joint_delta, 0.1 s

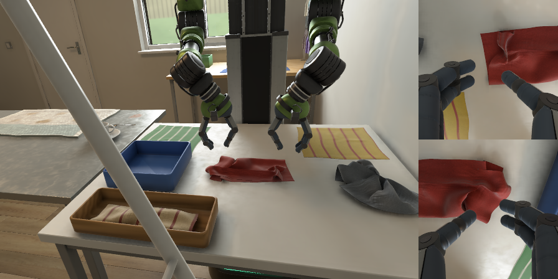R joints -11 -11 90 40 -81 83, 357 -98 102, 0 0 -100, 18 -98 0, 31, tips 0 -24 146, 12 23 147, -12 23 147. L joints -8 -13 90 41 -78 85, 355 111 97, 0 0 -100, -6 -100 0, 34, tips 0 26 145, 12 -25 147, -12 -25 147. Torso joints 842. Base. Camera 1071 42 451, -88 -21 -42, -19 98 -7

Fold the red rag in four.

R502487505517511497500t500500500i500501500m500500500 L498512482512503496501t500500501i500500500m500499500 B500500500
